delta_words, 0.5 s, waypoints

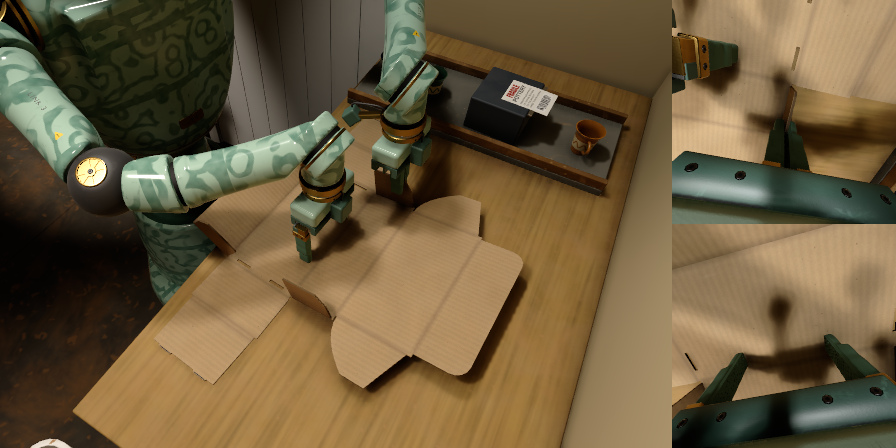R -20 654 460, 0 100 0, 56 0 83, 100. L 110 614 536, 6 100 -5, 57 0 82, 2. Base. Camera 669, 0 81 59, 100 0 0

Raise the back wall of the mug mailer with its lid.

R down 9 near 3 tipnear 1 cw 1 open 1 L left 16 up 13 away 11 tipnear 6 cw 1 tipright 9 open 1 B500500500
